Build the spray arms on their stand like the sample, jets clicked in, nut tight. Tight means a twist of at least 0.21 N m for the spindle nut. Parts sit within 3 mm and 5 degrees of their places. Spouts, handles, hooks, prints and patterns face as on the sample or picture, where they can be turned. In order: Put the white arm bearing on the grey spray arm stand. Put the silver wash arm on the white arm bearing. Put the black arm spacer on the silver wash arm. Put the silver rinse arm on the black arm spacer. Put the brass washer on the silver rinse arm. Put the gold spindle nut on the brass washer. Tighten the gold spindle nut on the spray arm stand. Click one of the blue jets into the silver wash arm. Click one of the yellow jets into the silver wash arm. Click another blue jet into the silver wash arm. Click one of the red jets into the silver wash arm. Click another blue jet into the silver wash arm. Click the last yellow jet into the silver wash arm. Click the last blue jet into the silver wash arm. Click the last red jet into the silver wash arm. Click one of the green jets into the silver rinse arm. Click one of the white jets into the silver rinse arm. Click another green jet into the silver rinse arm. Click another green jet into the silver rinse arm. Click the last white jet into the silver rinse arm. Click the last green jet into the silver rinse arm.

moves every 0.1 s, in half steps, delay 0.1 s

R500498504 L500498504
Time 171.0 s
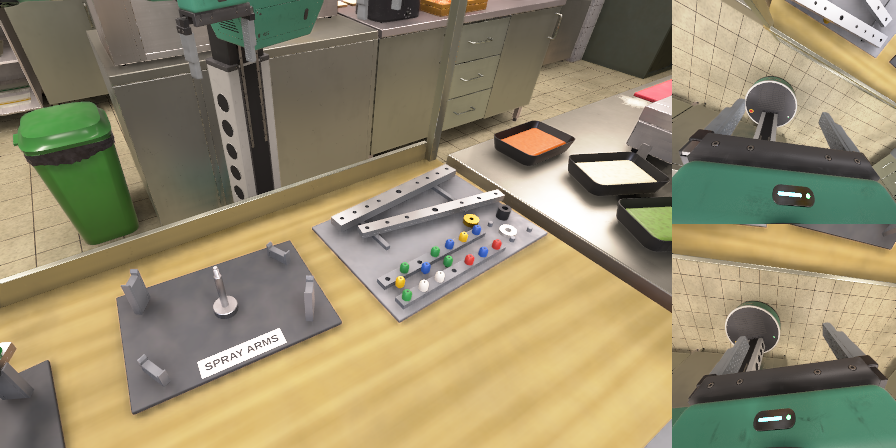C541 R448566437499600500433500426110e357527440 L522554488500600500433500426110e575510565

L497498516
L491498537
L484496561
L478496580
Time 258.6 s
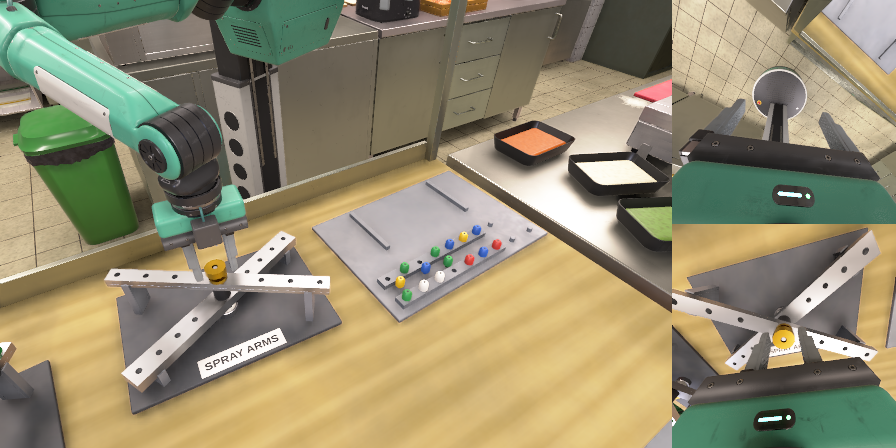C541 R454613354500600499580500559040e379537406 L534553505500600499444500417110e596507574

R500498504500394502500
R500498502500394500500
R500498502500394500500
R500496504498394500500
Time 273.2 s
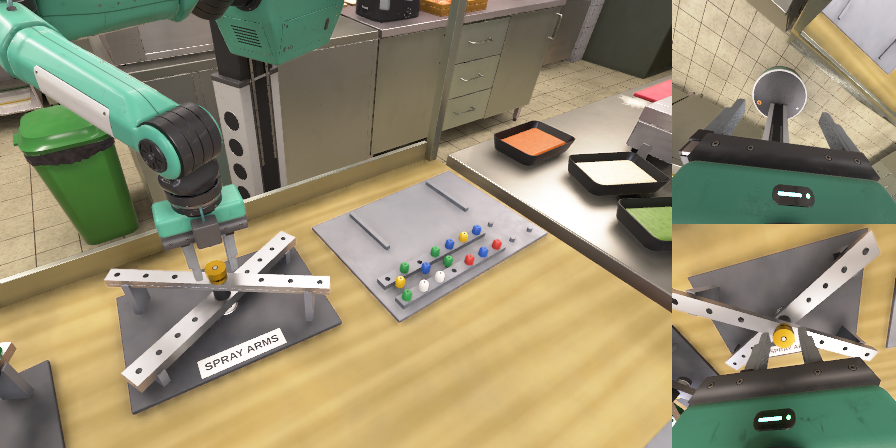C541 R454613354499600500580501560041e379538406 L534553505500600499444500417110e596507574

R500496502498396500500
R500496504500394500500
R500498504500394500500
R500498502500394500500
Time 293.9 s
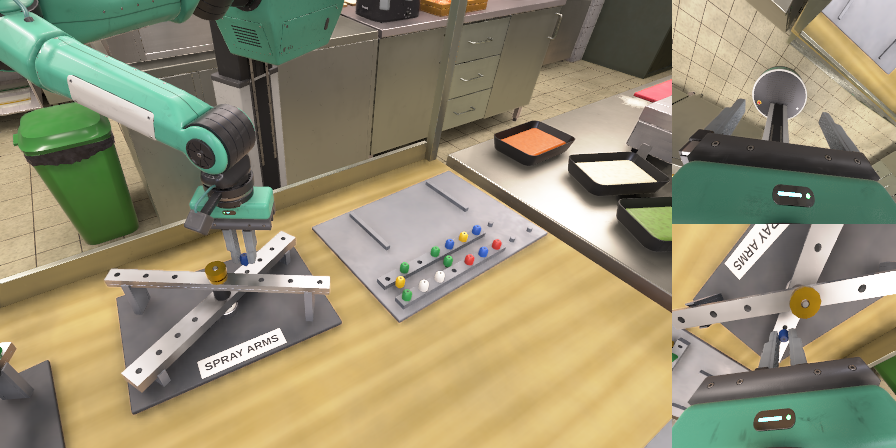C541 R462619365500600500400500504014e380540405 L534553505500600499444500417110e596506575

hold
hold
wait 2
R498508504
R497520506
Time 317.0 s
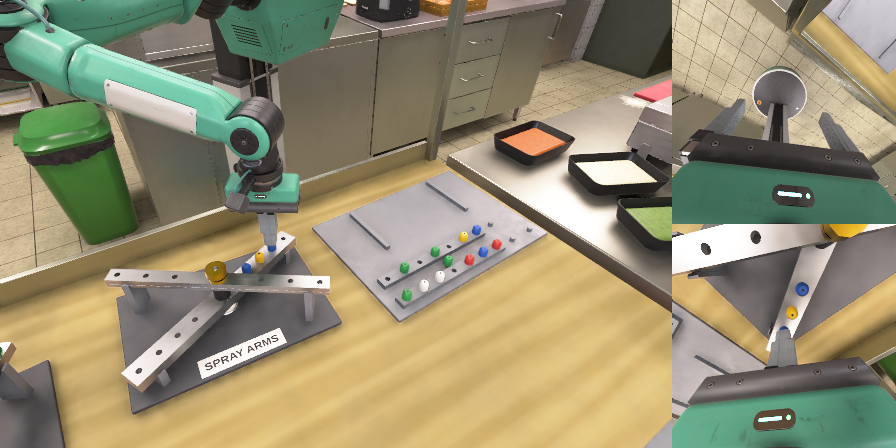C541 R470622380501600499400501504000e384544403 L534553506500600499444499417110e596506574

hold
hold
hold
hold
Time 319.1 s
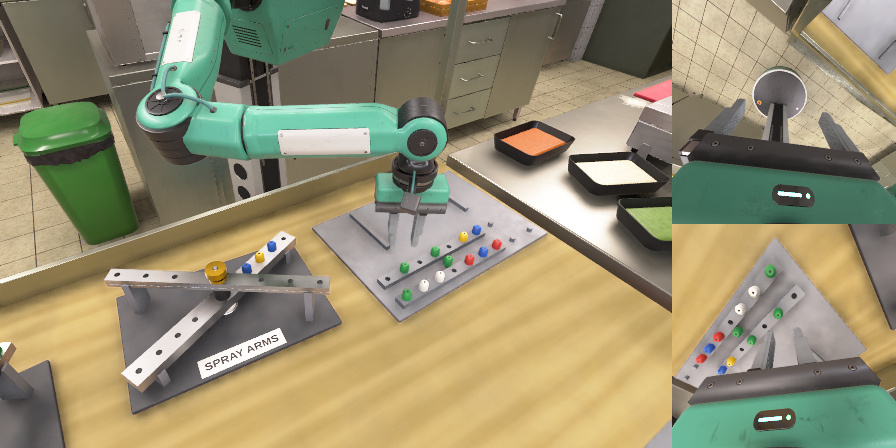C541 R534622379500600500400500504028e446573397 L534553505500600499444500417110e596506574

R596508503
R586508502
R572508501
R552510501
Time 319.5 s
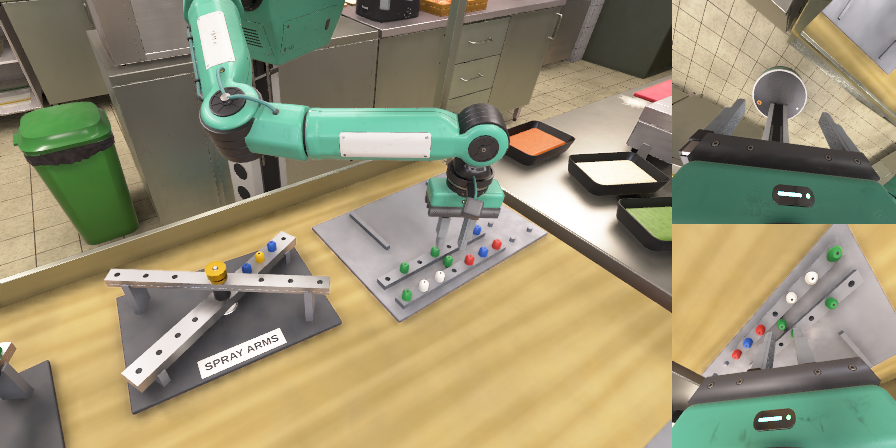C541 R554625379499600500400499504028e466573401 L534553505500600499444500417110e596506574

R534508501
R514504501
hold
R498498502
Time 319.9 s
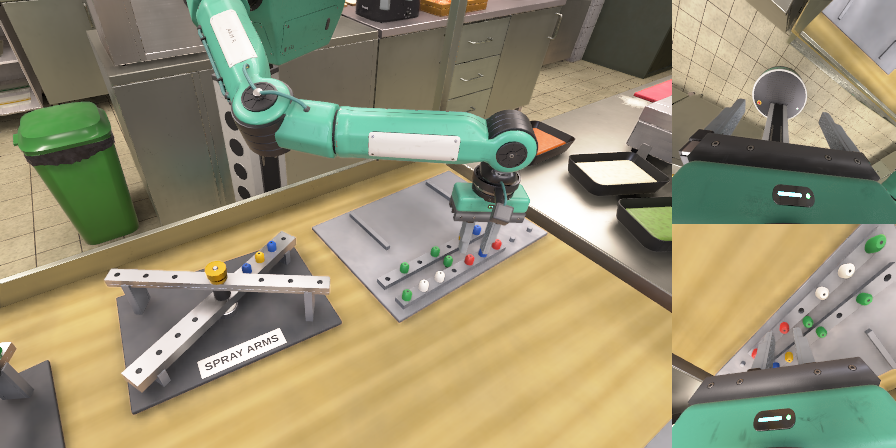C541 R561626379500600500400500504028e471573403 L534553505500600499444500417110e596506574

hold
hold
hold
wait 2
R498512504
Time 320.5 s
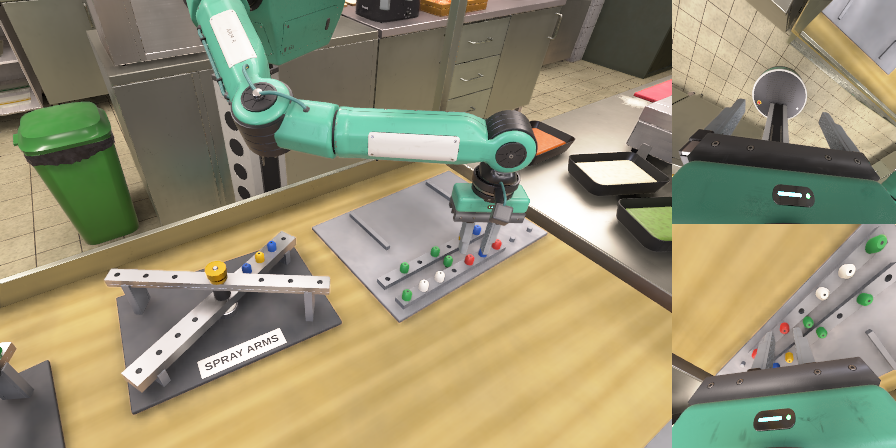C541 R561627379500600500400500504028e471573403 L534553505500600499444500417110e596506574

R498526504
R498530502
R498524502
R498512504
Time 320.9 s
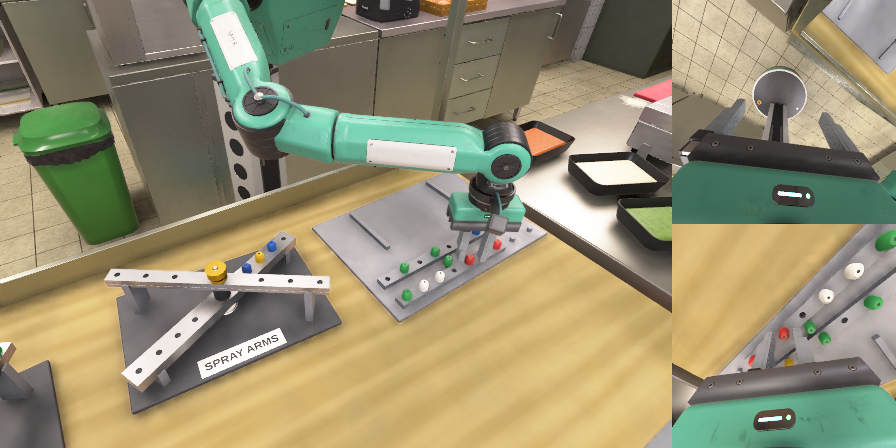C541 R561633379500600500400500504028e471575404 L534553505500600499444500417110e596506574

hold
hold
R500498502500500500472
hold
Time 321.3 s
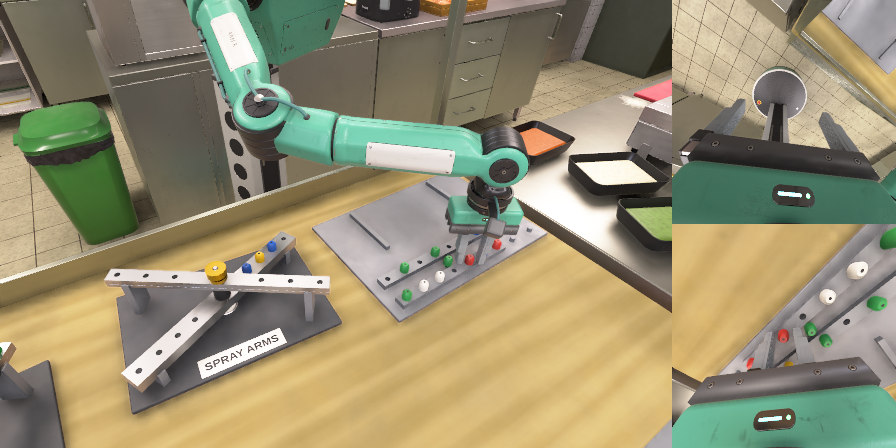C541 R561633379500600500400500504015e471576404 L534553505500600499444500417110e596506574

hold
hold
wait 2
R498476502
R494458503
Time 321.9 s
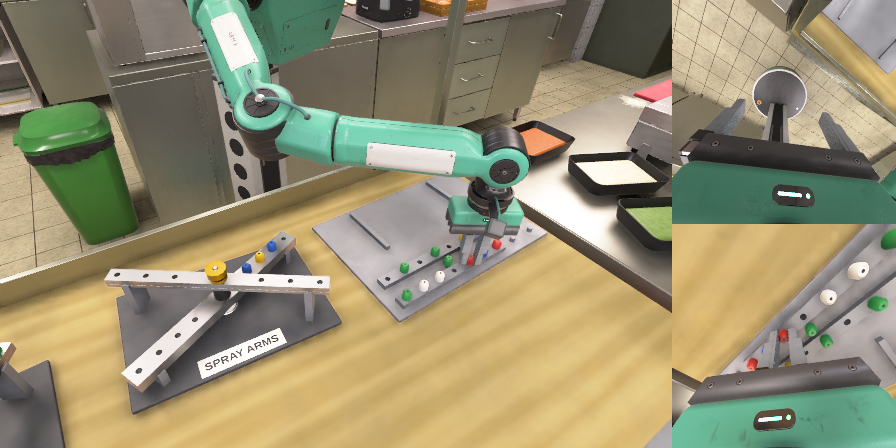C541 R561632379500600500400500504014e471575404 L534553505500600499444500417110e596506574

R473458506
R447468507
R421474507
R401478509
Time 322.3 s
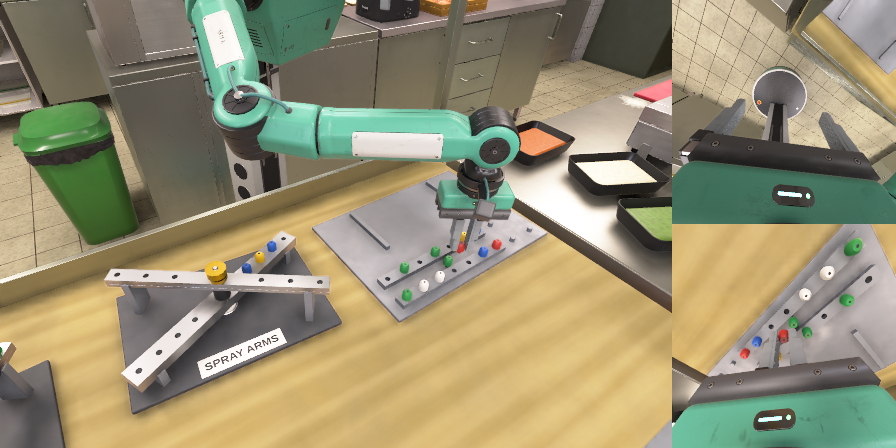C541 R550624380500600499400500504014e459573399 L534553505500600499444500417110e596506574

R393480510
R393482510
R395484510
R393486510
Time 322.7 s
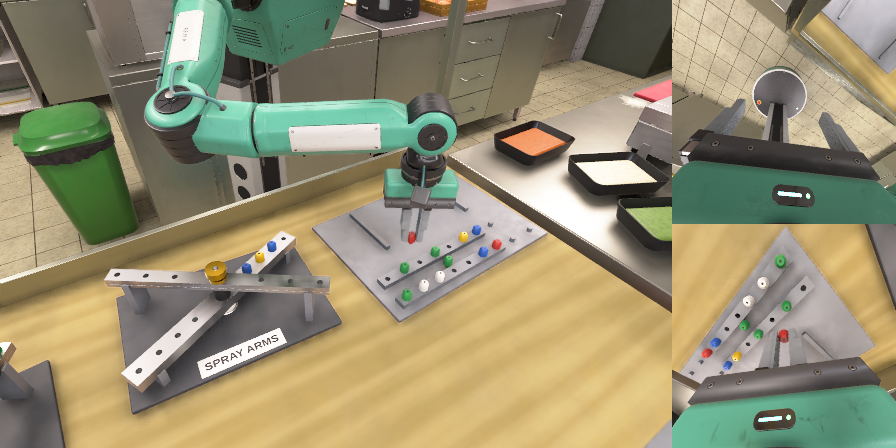C541 R527620382500600499400500504014e435571395 L534553505500600499444500417110e596506574

R393486510
R392486512
R392488512
R393490510
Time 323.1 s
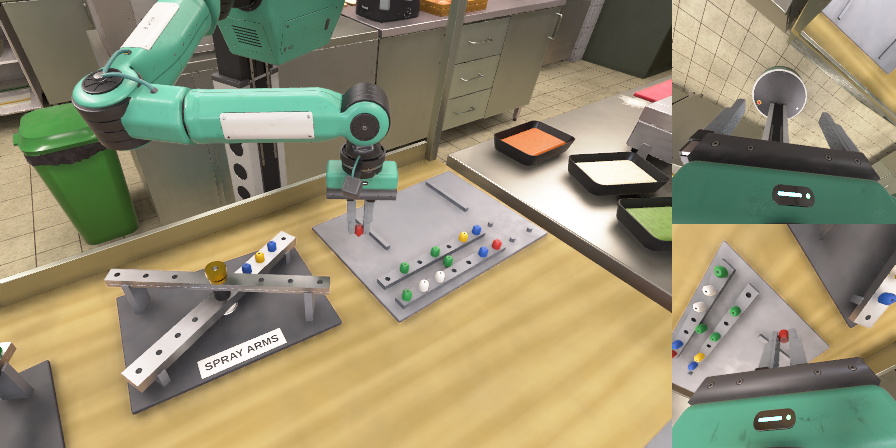C541 R503618384500600499400500504014e411563395 L534553505500600499444500417110e596506574

R393492510
R397492510
R409494510
R427500509
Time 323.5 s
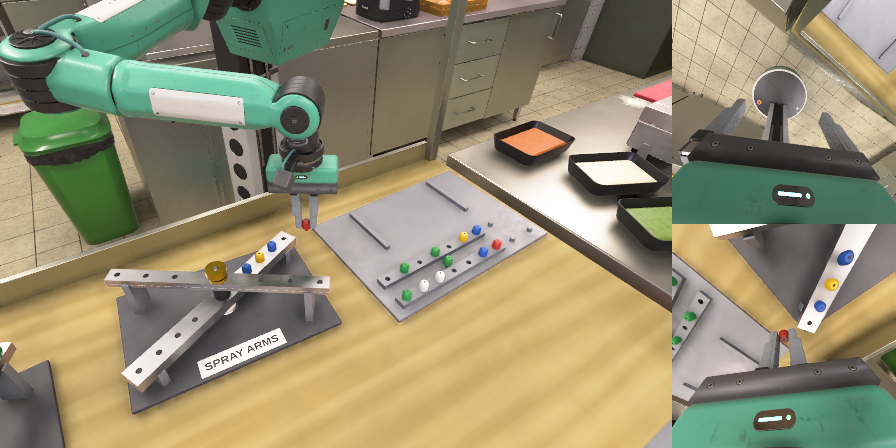C541 R481617386500600500400500504014e390550400 L534553505500600499444500417110e596506575

R455508506
R478512504
R490510503
hold
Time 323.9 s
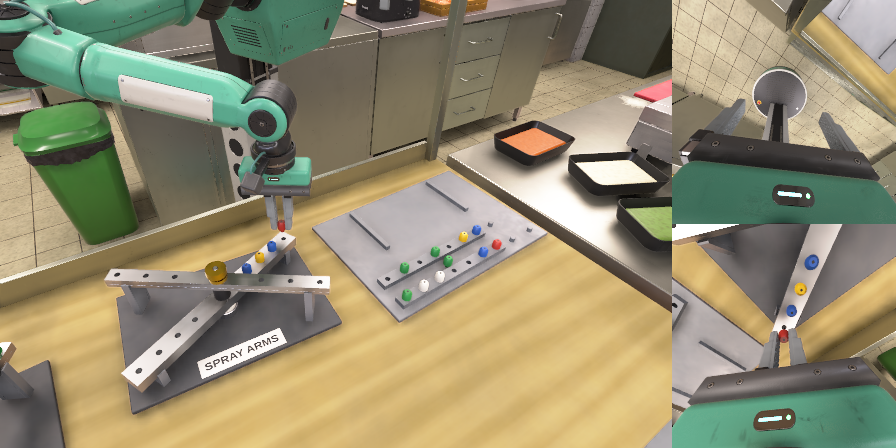C541 R474619386500600500400500504014e385545403 L534553505500600499444500417110e596506575

hold
R500496502
hold
hold
hold
